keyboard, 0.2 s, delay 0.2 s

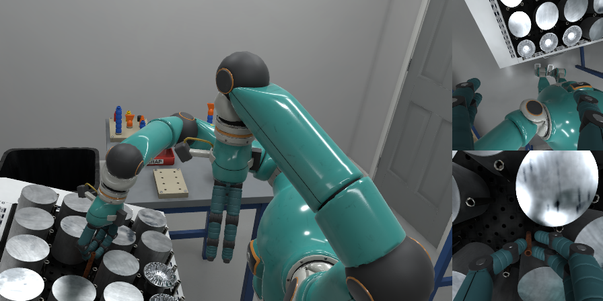R -224 623 720, -29 95 -8, 42 20 88, 7, tips 0 -9 146, 12 18 146, -12 11 145. L 40 386 546, 0 100 0, 5 0 100, 126, tips 0 75 145, 12 -74 147, -12 -74 147. Base. Camera 1630, 5 43 90, 99 -12 0

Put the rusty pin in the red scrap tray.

R> d1 r6 x5 thumb 0 1 -1
